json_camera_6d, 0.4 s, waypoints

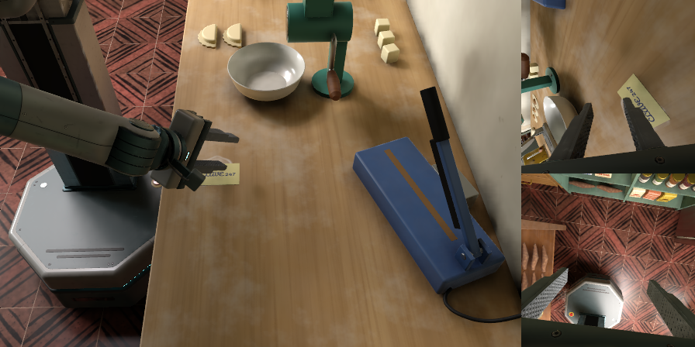R -606 34 541, 2 63 77, -100 2 0, 128. L -69 -42 945, 47 -1 88, -41 88 23, 49. Camera 753, -2 -64 -77
{"right": {"position": [-0.606, 0.034, 0.541], "rotation": [0.018, 0.773, -0.634, -1.000, 0.024, 0.001], "gripper": 0.128}, "left": {"position": [-0.069, -0.042, 0.945], "rotation": [0.780, 0.475, -0.407, -0.414, 0.880, 0.233], "gripper": 0.049}}

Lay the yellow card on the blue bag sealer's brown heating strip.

{"right": {"position": [-0.607, 0.034, 0.541], "rotation": [0.017, 0.772, -0.635, -1.000, 0.023, 0.001], "gripper": 0.128}, "left": {"position": [-0.069, -0.034, 0.949], "rotation": [0.780, 0.475, -0.407, -0.414, 0.880, 0.233], "gripper": 0.049}}
